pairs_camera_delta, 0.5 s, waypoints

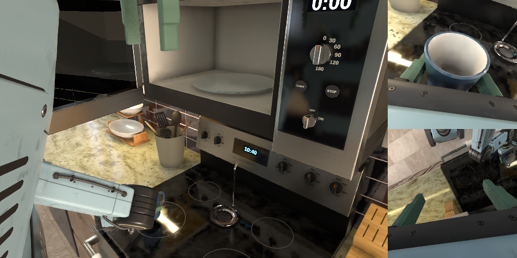R -60 -122 339, 2 92 39, -53 -32 78, 110. L -172 297 1015, 59 2 81, 78 24 -57, 81. Camera 749, -2 -92 -39

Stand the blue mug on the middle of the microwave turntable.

R: position x=+0 y=+0 z=-1 | L: position x=+9 y=-111 z=-48 rotation rx=-0.3 ry=+0.2 rz=-0.4 grip=-10
